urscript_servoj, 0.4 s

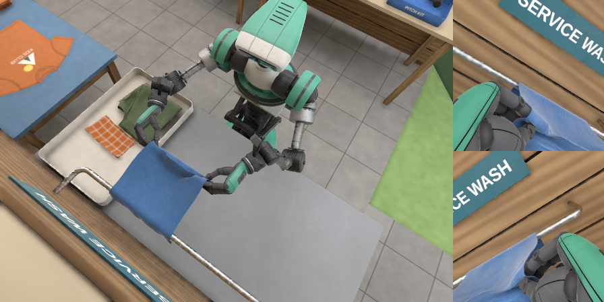R joints 77 25 -25 97 40 -63 88, 671 -81 449, 46 84 -28, 89 -44 14, 0, tips 15 45 122, 20 54 125, 5 53 124, -12 48 122, -28 50 109. L joints 73 23 -16 97 40 -66 80, 670 121 452, 48 -83 -28, -88 -45 -15, 0, tips 15 -52 119, 23 -57 126, 3 -52 123, -13 -49 122, -28 -51 110. Torso joints 195. Base. Camera 859 286 1234, -36 -19 -91, -57 82 6
servoj([1.3411, 0.4405, -0.4411, 1.6911, 0.6944, -1.1026, 1.5315]) # right
rq_move(255) # right
set_thumb([0.015, 0.045, 0.122]) # right
set_index([0.020, 0.054, 0.125]) # right
set_middle([0.005, 0.053, 0.124]) # right
set_ring([-0.012, 0.048, 0.122]) # right
set_little([-0.028, 0.050, 0.109]) # right
servoj([1.2770, 0.4095, -0.2849, 1.6997, 0.7014, -1.1570, 1.3967]) # left
rq_move(255) # left
set_thumb([0.015, -0.052, 0.119]) # left
set_index([0.023, -0.057, 0.126]) # left
set_middle([0.003, -0.052, 0.123]) # left
set_ring([-0.013, -0.049, 0.122]) # left
set_little([-0.028, -0.051, 0.110]) # left
set_torso([0.195])
set_base([0.000, 0.000, 0.0000])

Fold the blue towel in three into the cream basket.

servoj([1.3661, 0.5092, -0.4495, 1.8260, 0.7231, -1.2284, 1.5562]) # right
set_thumb([0.021, 0.077, 0.103]) # right
set_index([0.020, 0.032, 0.115]) # right
set_middle([0.005, 0.044, 0.120]) # right
servoj([1.2892, 0.4637, -0.2838, 1.8316, 0.7243, -1.2849, 1.4094]) # left
set_thumb([0.020, -0.074, 0.104]) # left
set_index([0.019, -0.034, 0.115]) # left
set_middle([0.004, -0.044, 0.120]) # left
set_base([0.000, 0.000, 0.0002])
